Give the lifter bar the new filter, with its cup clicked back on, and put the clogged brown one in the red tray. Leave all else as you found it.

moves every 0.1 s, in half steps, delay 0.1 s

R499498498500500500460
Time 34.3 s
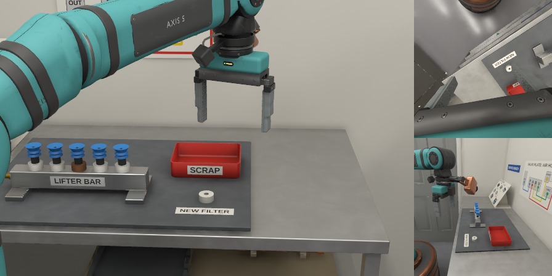C522 R511591496500600500409500542110

R485498507500508500460
R465500518500522500460
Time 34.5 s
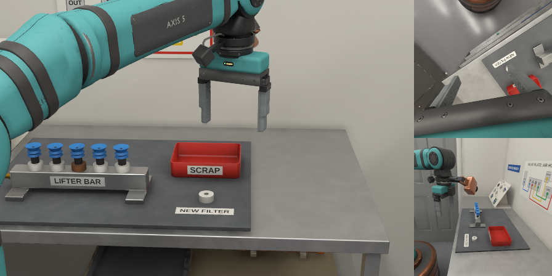C522 R511591496500600500410500543085

R440504534500532500500
R418506546500536500500
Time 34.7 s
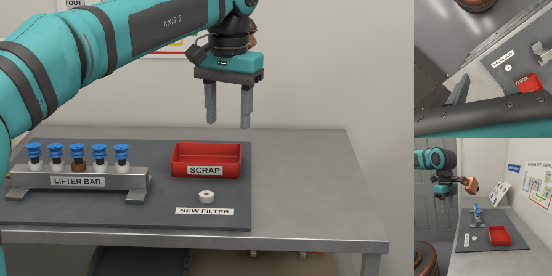C522 R508592498500600500413500550055

R403508555502538499500
R397510560502538499500
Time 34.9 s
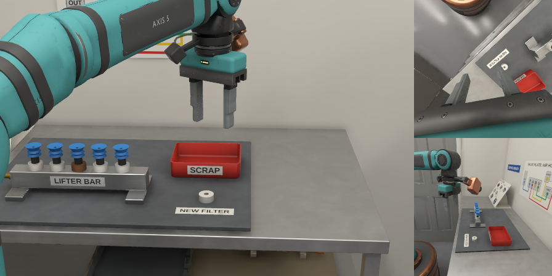C522 R500592502500600499419500559055

R395510562500538500500
R394510563501536502500
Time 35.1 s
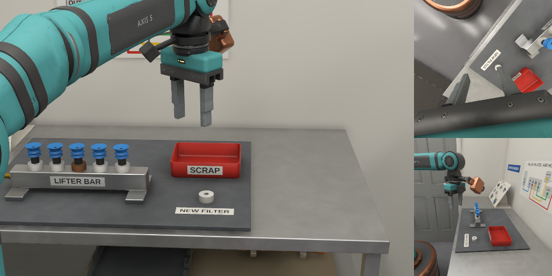C522 R490593508501600500427501569055

R394510563501536502500
R393510561501538502500
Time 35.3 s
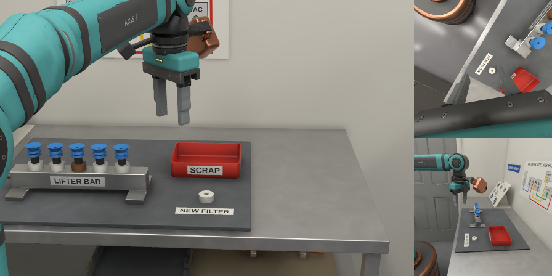C522 R481594514500600500436500577055

R394510560501538502500
R395510562501538502500
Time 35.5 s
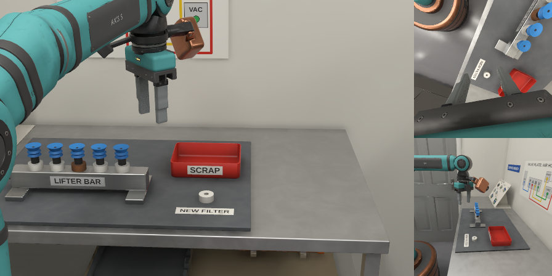C522 R471596520500600500446500584055

R395510562501538502500
R395510562501538502500
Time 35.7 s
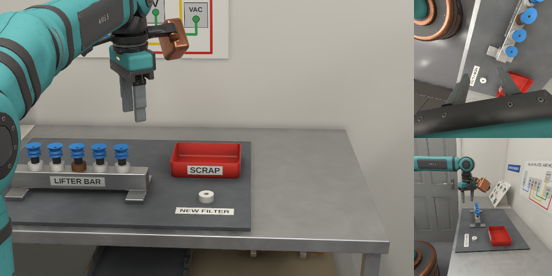C522 R462597525500600500456500590055

R395512562500536500500
R394514560500536500500
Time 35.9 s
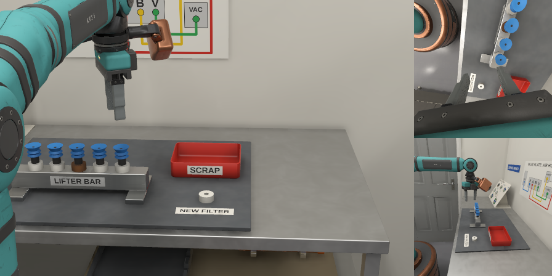C522 R452598531500600500468500595055

R402524557501536502500
R411536552501538502500
